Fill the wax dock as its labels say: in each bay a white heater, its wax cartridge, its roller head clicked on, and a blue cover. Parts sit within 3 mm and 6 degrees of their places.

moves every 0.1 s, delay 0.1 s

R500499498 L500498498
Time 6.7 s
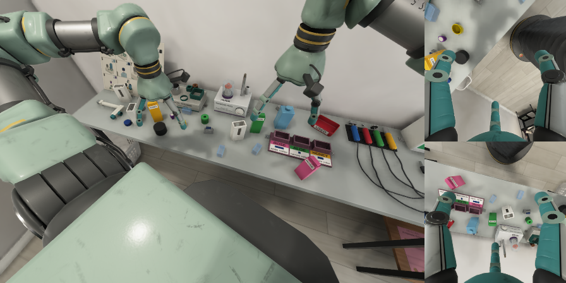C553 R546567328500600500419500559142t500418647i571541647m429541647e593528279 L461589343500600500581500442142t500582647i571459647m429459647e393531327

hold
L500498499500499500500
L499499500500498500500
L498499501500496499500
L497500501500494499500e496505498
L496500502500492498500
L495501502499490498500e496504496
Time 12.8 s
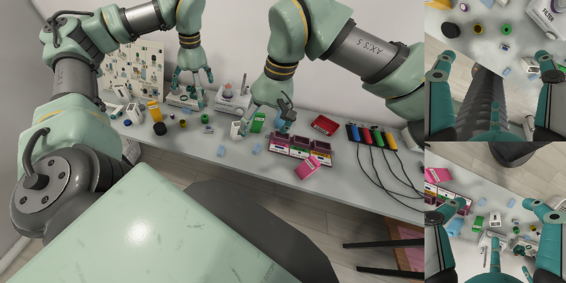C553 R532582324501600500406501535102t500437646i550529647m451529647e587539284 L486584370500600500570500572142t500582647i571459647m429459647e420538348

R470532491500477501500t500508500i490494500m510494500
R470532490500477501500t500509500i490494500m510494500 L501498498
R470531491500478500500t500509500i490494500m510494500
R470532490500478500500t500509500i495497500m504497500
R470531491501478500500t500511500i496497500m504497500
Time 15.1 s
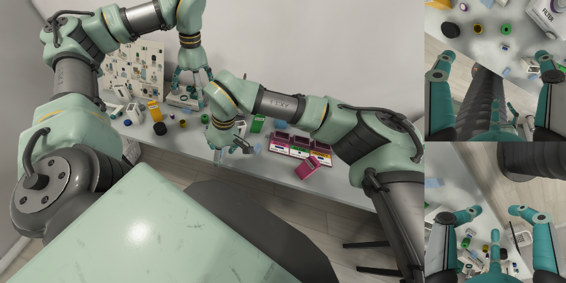C553 R508608318500600500403500476054t500465647i530518646m469518646e572554290 L486584370500600500570500572142t500582647i571459647m429459647e421538348

B502506502
B504513505
B506520508
B507527511
B509534513
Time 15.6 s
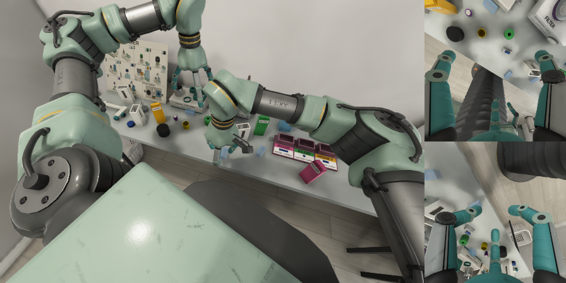C553 R508608319500600500403500476054t500465647i530518646m469518646e571554291 L485584371500600500570500572142t500582647i571459647m429459647e419538349

B510541516
B512546518
B513550520
B514554522
B515557523
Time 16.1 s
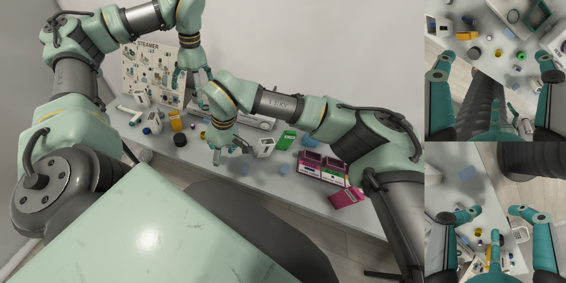C553 R508609318500600500403500476054t500465647i530518646m469518646e571554290 L486584371500600500570500572142t500582647i571459647m429459647e420538348

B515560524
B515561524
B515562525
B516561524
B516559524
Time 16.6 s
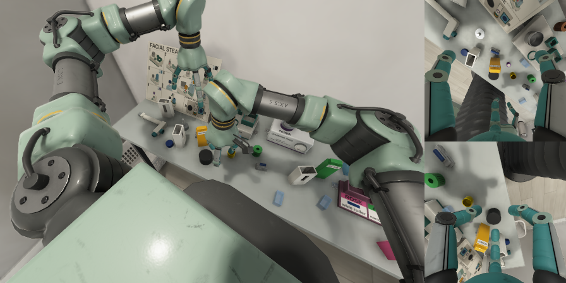C553 R508609318500600500403500476054t500465647i530518646m469518646e572554290 L486584370500600500570500572142t500582647i571459647m429459647e421538348

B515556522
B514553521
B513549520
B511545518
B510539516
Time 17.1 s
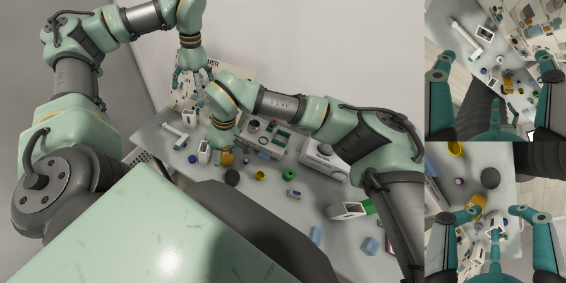C554 R508609317500600500403500476054t500465647i530518646m469518646e573554289 L486584370500600500570500572142t500582647i571459647m429459647e421538347

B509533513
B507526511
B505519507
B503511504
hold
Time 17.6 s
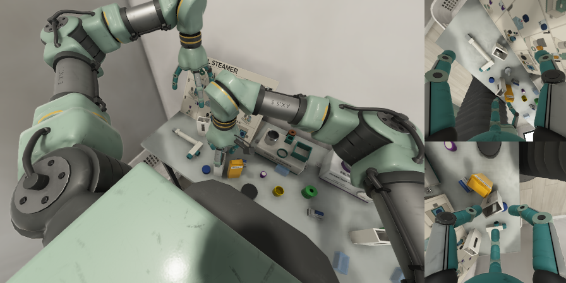C554 R509609317501600500403500476054t500465647i530518646m469518646e574554289 L487584369500600500570500572142t500582647i571459647m429459647e422538347

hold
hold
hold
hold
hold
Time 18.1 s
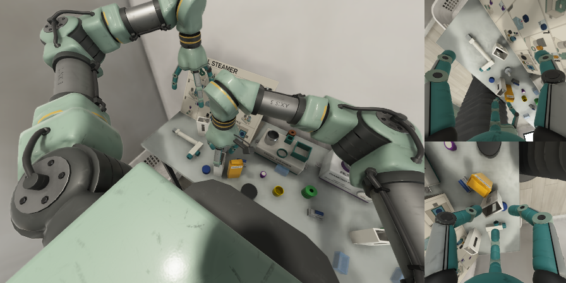C553 R508608318500600500403500476054t500465647i530518646m469518646e572554290 L486584370500600500570500572142t500582647i571459647m429459647e420538348

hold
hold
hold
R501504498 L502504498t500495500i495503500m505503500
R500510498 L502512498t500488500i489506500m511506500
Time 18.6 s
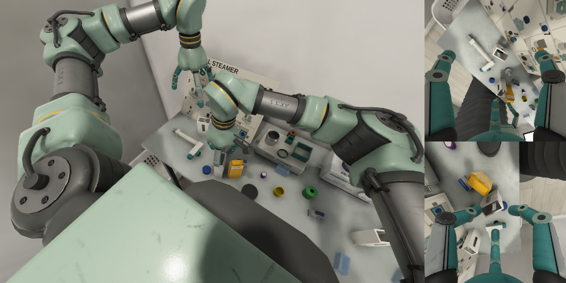C553 R508609318500600500403500476054t500465647i530518646m469518646e572554290 L486585370500600500570500572141t500579647i568461647m432461647e421538348

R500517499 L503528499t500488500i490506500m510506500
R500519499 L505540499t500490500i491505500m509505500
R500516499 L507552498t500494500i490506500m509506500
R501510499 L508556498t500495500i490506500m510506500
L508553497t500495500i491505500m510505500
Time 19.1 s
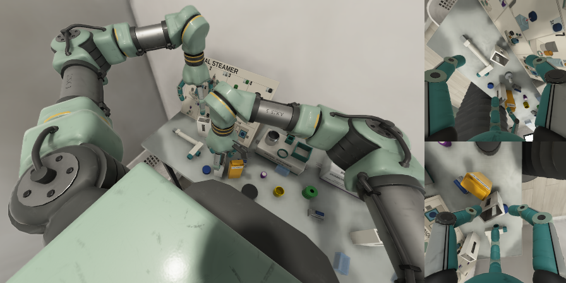C553 R508616318500600500403500476054t500465647i530518646m469518646e572559289 L488601370500600500570500572110t500565647i553469647m446469647e422546349

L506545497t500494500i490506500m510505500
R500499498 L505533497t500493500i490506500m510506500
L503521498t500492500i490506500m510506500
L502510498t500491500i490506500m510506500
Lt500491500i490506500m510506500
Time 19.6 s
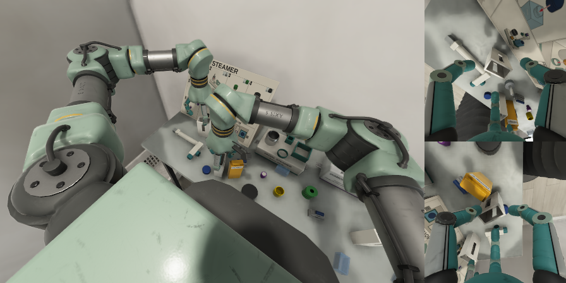C553 R508616318500600500403500476054t500465647i530518646m469518646e572559289 L490616370500600500570500572081t500554647i539477647m461477647e423553349

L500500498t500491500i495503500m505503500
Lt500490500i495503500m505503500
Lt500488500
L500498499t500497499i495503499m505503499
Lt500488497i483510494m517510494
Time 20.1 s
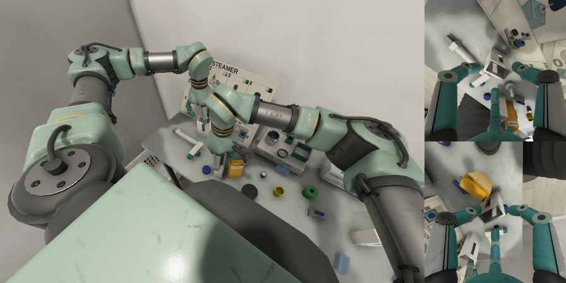C553 R508616318500600500403500476054t500465647i530518646m469518646e572559289 L490616370500600500570500572059t500540647i531482647m469482647e423553349

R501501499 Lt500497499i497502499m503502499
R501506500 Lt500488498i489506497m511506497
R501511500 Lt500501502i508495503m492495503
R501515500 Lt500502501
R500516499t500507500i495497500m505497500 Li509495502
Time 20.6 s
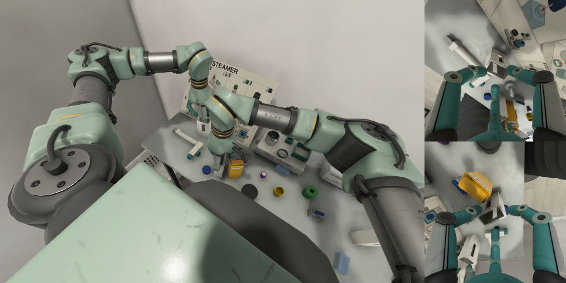C553 R508619319500600500403500476054t500465647i530518646m469518646e572561289 L490616370500600500570500572048t500534646i527485646m473484646e423553349

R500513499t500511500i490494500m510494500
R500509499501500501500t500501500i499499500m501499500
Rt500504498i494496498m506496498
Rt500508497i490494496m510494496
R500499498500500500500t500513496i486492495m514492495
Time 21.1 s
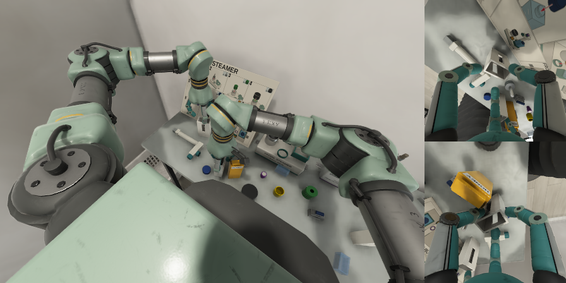C553 R508624319500600501403500476037t500473645i523513645m477513645e572564289 L490616370500600500570500572055t500536646i531482647m470482647e423553349

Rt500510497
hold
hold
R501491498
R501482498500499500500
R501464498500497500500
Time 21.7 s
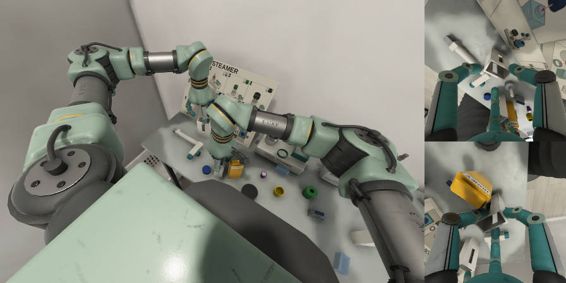C553 R508623319500600500403500476035t500474645i522512645m477513645e572563289 L490616370500600500570500572055t500536646i531482647m470482647e423553349

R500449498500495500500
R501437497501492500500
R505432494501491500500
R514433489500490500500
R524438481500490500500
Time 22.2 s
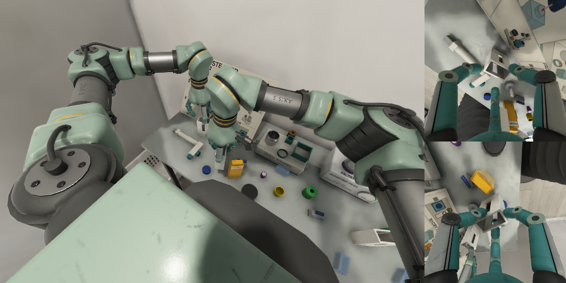C553 R509600318500600501406500467035t500474645i522512645m477513645e575545289 L490616370500600500570500572055t500536646i531482647m470482647e423553349

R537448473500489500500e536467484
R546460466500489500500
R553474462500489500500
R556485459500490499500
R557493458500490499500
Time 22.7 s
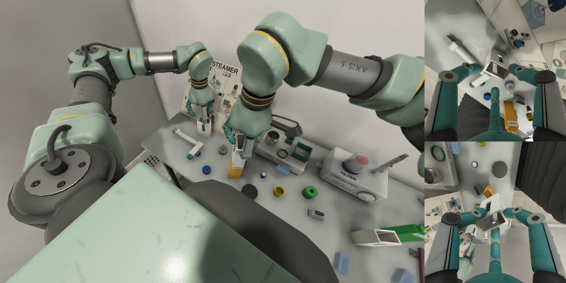C553 R526582306499600501412500453035t500474645i522512645m477513645e594535280 L490616370500600500570500572055t500536646i531482647m470482647e423553349

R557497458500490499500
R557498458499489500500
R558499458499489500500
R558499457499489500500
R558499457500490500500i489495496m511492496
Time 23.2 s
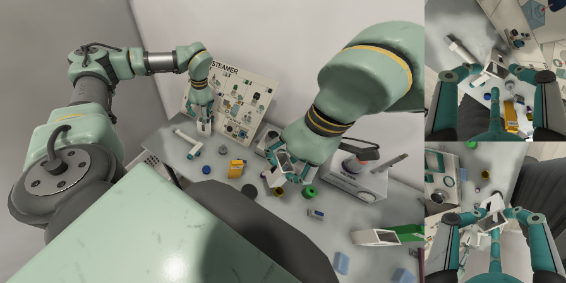C553 R550582289499600501420500439035t500474645i522512645m477513645e617534260 L490616370500600500570500572055t500536646i531482647m470482647e422553349

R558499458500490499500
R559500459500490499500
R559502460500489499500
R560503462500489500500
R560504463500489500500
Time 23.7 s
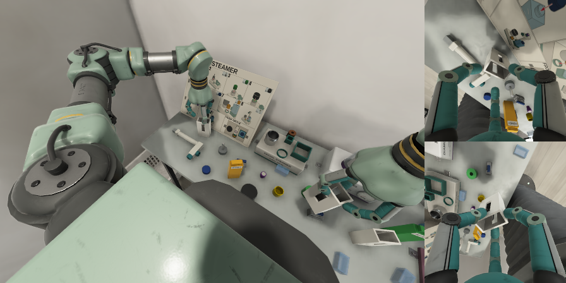C553 R575582272500600501431501428035t500474645i521513645m477513646e633534228 L490616370500600500570500572055t500536646i531482647m470482647e422553350

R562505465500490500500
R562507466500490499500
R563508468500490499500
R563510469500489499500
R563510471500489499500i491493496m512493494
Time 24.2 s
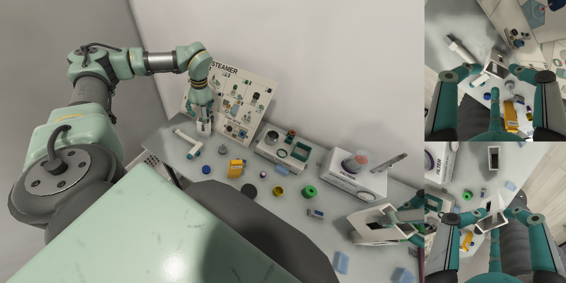C553 R601586258499600501442501418035t500474646i521513645m477513646e637537194 L490616370500600500570500572055t500536646i531482647m470482647e422553350

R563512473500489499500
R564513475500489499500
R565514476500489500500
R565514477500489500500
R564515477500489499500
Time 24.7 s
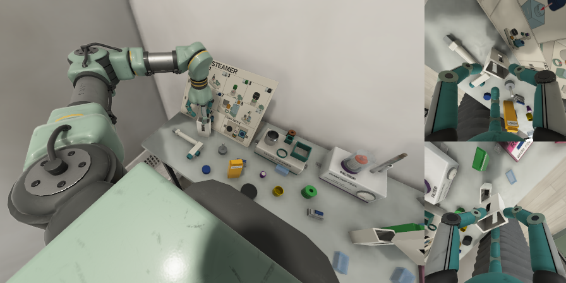C553 R629591247498600501456501410035t500474646i522512645m478513645e633542175 L490616371500600500570500572055t500536646i531482647m470482647e422553350

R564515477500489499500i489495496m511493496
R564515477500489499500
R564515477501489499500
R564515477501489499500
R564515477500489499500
